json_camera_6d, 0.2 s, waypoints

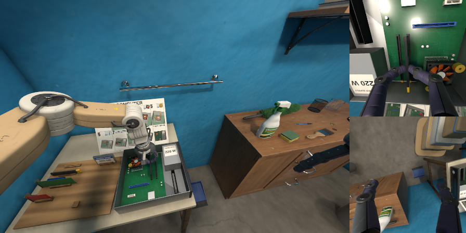R 393 136 291, 0 80 60, -99 -7 9, 126, tips 0 -74 146, 0 74 147. L -129 233 606, 6 76 64, -98 17 -11, 0, tips 0 7 145, 0 -9 145. Base. Camera 1393, 0 -80 -61
{"right": {"position": [0.393, 0.136, 0.291], "rotation": [-0.113, 0.600, -0.792, -0.994, -0.067, 0.091], "gripper": 0.126, "thumb": [0.000, -0.074, 0.146], "index": [0.000, 0.074, 0.147]}, "left": {"position": [-0.129, 0.233, 0.606], "rotation": [0.192, 0.623, -0.759, -0.979, 0.172, -0.106], "gripper": 0.000, "thumb": [0.000, 0.007, 0.145], "index": [0.000, -0.009, 0.145]}, "base": [0.000, 0.000, 0.000]}

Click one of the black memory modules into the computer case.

{"right": {"position": [0.393, 0.136, 0.291], "rotation": [-0.113, 0.601, -0.792, -0.994, -0.066, 0.092], "gripper": 0.126, "thumb": [0.000, -0.074, 0.146], "index": [0.000, 0.074, 0.147]}, "left": {"position": [-0.131, 0.233, 0.607], "rotation": [0.192, 0.623, -0.759, -0.979, 0.172, -0.106], "gripper": 0.000, "thumb": [0.000, -0.014, 0.132], "index": [0.000, 0.023, 0.125]}, "base": [0.000, 0.000, 0.000]}
